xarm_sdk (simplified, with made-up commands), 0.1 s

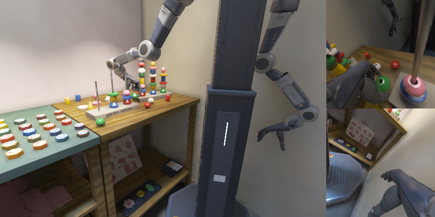R 104 -289 706, 0 0 -100, 65 76 0, 96, tips 15 -12 123, 21 106 124, 4 106 125, -13 107 122, -28 104 102. L 196 498 903, -28 -14 -95, -38 93 -3, 28, tips 14 -16 124, 15 -74 125, 7 -44 63, -10 -42 56, -22 -41 52. Base. Camera -792 128 1172, 93 18 -32, 19 -98 1
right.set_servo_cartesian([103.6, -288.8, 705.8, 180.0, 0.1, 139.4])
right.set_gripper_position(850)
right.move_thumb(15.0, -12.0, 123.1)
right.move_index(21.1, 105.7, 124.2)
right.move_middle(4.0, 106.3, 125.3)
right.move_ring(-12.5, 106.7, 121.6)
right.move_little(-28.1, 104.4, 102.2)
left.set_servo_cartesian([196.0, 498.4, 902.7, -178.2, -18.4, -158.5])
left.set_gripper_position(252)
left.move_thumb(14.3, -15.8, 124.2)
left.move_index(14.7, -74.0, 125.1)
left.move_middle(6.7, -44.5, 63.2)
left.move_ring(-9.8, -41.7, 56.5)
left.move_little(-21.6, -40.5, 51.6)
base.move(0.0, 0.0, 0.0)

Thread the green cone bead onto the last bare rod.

right.set_servo_cartesian([103.4, -288.6, 705.8, 180.0, 0.1, 139.4])
left.set_servo_cartesian([191.6, 518.3, 914.8, -178.2, -18.5, -149.5])
left.set_gripper_position(119)
left.move_thumb(16.3, -33.8, 121.2)
left.move_index(16.9, -56.2, 121.2)
left.move_middle(6.7, -44.7, 62.8)
left.move_ring(-10.8, -42.7, 55.5)
left.move_little(-21.6, -41.5, 50.6)
base.move(-0.4, -0.1, 0.0)
